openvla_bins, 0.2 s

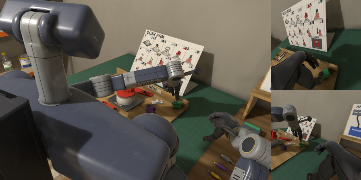R 266 140 729, -37 39 84, 45 -72 53, 68, tips 15 5 124, 24 89 125, 6 88 125, -10 40 66, -22 39 59. L 203 29 1012, 20 82 54, 7 54 -84, 29, tips 15 -25 125, 24 -69 125, 6 -69 126, -10 -40 67, -21 -39 60. Base. Camera 657, 3 -84 -55

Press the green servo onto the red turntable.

127 128 128 128 128 128 181 128 128 128 128 128 128 128 128 128 128 128 128 128 128 128 127 128 129 128 128 128 77 128 128 128 128 128 128 128 128 128 128 128 128 128 128 128 128 128 128
